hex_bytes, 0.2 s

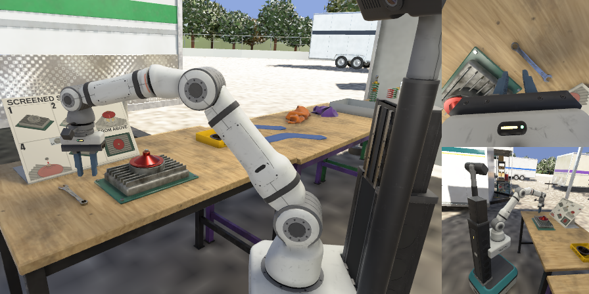R -393 378 847, 1 100 0, -100 1 -10, 30. Base. Camera 461, 1 32 95, 100 -3 0

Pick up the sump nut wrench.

83C8638657F07F64D2B9B800800800
